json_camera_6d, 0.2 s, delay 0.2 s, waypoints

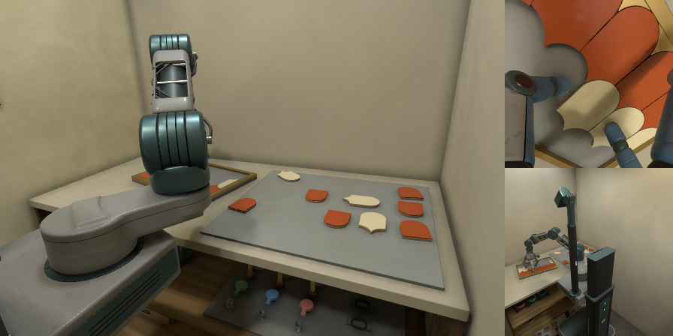R -251 0 1086, -5 92 39, -78 -28 55, 67, tips 0 -44 158, 120 0 141, 0 42 157, -120 0 141. Base. Camera 379, -5 -94 -33
{"arm": {"position": [-0.251, 0.000, 1.086], "rotation": [-0.618, 0.284, -0.733, -0.784, -0.278, 0.554], "gripper": 0.067, "thumb": [0.000, -0.044, 0.158], "index": [0.120, 0.000, 0.141], "middle": [0.000, 0.042, 0.157], "ring": [-0.120, 0.000, 0.141]}, "base": [0.000, 0.000, 0.000]}

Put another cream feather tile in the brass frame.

{"arm": {"position": [-0.242, -0.021, 1.078], "rotation": [-0.623, 0.282, -0.730, -0.781, -0.281, 0.558], "gripper": 0.066, "thumb": [0.000, -0.043, 0.158], "index": [0.124, 0.000, 0.138], "middle": [0.000, 0.042, 0.157], "ring": [-0.123, 0.000, 0.139]}, "base": [0.000, 0.000, 0.000]}
